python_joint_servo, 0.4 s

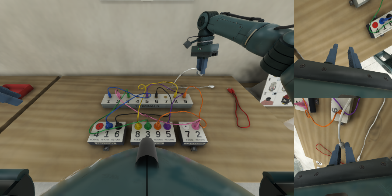R joints 104 23 -104 44 104 -113 -93, 558 -276 168, -31 -12 -94, 87 37 -33, 14. L joints 109 100 -80 118 108 -98 -20, 325 420 209, 25 -22 -94, -67 -74 0, 30. Torso joints 353. Base. Head 0 46. Camera 110 0 433, 70 0 -72, 0 -100 0
right.servo_j([1.809, 0.410, -1.814, 0.775, 1.823, -1.968, -1.624])
right.gripper.move(0.014)
left.servo_j([1.894, 1.747, -1.401, 2.055, 1.883, -1.712, -0.351])
left.gripper.move(0.030)
torso.move(0.353)
base.move(0.000, 0.000, 0.000)
head.move(0.000, 0.798)

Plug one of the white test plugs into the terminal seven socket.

right.servo_j([1.762, 0.402, -1.676, 0.805, 2.017, -1.991, -1.625])
right.gripper.move(0.000)
left.servo_j([1.893, 1.749, -1.401, 2.056, 1.883, -1.711, -0.352])
head.move(0.002, 0.797)
